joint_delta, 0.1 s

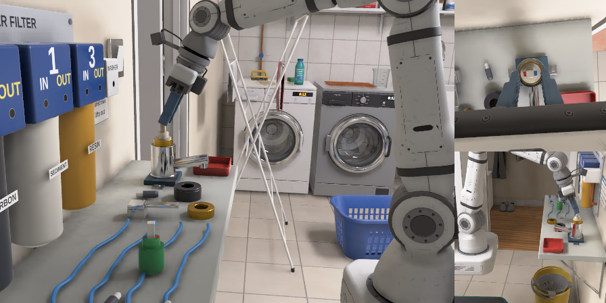R joints 23 6 99 11 53 -24, 558 -180 143, 41 -2 -91, -7 -100 -1, 29. Torso joints 302. Camera 424 739 311, 0 -97 -25, -100 -1 3

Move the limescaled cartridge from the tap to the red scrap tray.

R495510510497476501500
